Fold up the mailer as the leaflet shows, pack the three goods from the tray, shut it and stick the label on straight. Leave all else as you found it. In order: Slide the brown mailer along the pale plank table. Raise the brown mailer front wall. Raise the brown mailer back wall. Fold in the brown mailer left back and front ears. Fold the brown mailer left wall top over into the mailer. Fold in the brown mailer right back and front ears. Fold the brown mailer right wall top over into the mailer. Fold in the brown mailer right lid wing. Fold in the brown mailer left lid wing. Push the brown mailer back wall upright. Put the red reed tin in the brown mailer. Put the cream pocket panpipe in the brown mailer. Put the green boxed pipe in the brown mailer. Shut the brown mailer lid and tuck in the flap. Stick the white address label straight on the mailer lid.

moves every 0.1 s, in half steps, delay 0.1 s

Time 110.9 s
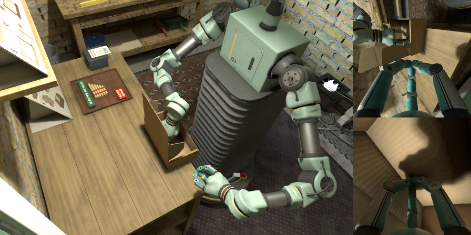C552 R503755410475596486584514448000t500495646i506503646m495504646e498706485 L542722355454556568562576480000t500507646i507495647m493495647e636692338

R452502476t500521487i475485479m526484478 L579500413457546524500
R457500479t500523485i472484476m529482475 L569500426464538519500
R461500481t500519489i477487483m524485482 L552498447474528514500
R472500487t500512493i485491490m516490489 L531500472483516508500
Rt500511494i486492491m515490490
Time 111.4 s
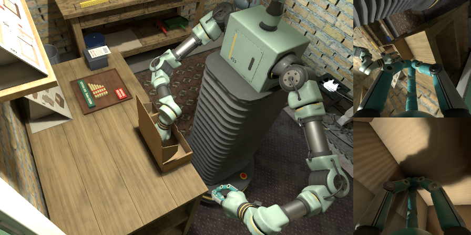C552 R493755404474595485584515448000t500495646i506503646m495504647e498704482 L558722337464569563538572443000t500507646i507495647m493495647e641684336

hold
hold
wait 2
R502502504
R503502506t500514492i483490488m518489487 L501500504
Rt500517490i480488485m521487484 L501500506
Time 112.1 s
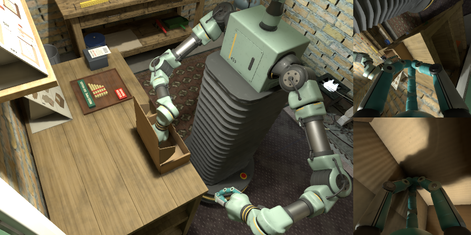C552 R491755403473595485584515448000t500494646i506504646m495504647e497703482 L560722336465571561535571439000t500507646i507495647m493495647e641684336

Rt500519488i477487482m524485481
Rt500521487i475486480m526484478
Rt500523485i472484477m528483475
Rt500522486i474485479m527483477 Li495502498
Rt500515491i482489486m520488485
R509490509503508494500t500510493i486491489m515491488
R525472519509520479500t500491499i504501498m497502497
R540448531513536462500t500470501i524513501m475515501 Lt500497499
